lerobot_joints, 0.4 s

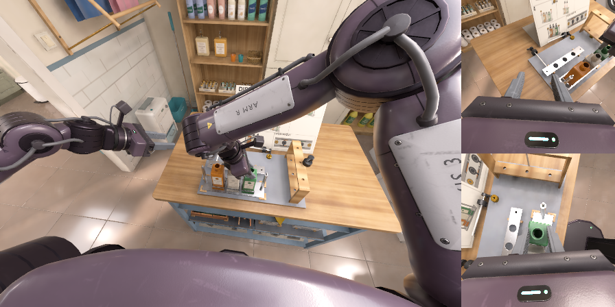R joints 122 -17 -125 93 -78 27 81, 423 -22 1041, 14 -48 -86, -97 -26 -1, 32. L joints 123 106 -117 132 -50 7 -101, 454 276 1124, 59 -50 -64, -65 -76 0, 50. Torso joints 808. Base. Camera 129 13 1512, 61 8 -79, 13 -99 0
{"right_j1.pos": 121.9, "right_j2.pos": -16.8, "right_j3.pos": -124.7, "right_j4.pos": 93.0, "right_j5.pos": -78.1, "right_j6.pos": 27.0, "right_j7.pos": 80.9, "right_grip.pos": 29, "left_j1.pos": 122.8, "left_j2.pos": 106.0, "left_j3.pos": -117.4, "left_j4.pos": 131.6, "left_j5.pos": -49.7, "left_j6.pos": 7.1, "left_j7.pos": -101.0, "left_grip.pos": 45, "t1.pos": 808.5, "forward.pos": 0.0, "left.pos": 0.0, "turn_left.pos": 0.0}

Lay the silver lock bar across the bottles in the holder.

{"right_j1.pos": 122.3, "right_j2.pos": -16.6, "right_j3.pos": -124.3, "right_j4.pos": 93.3, "right_j5.pos": -78.4, "right_j6.pos": 27.2, "right_j7.pos": 80.8, "right_grip.pos": 42, "left_j1.pos": 122.8, "left_j2.pos": 105.3, "left_j3.pos": -117.6, "left_j4.pos": 131.3, "left_j5.pos": -49.3, "left_j6.pos": 7.6, "left_j7.pos": -101.1, "left_grip.pos": 56, "t1.pos": 808.5, "forward.pos": 0.1, "left.pos": -0.1, "turn_left.pos": 0.0}
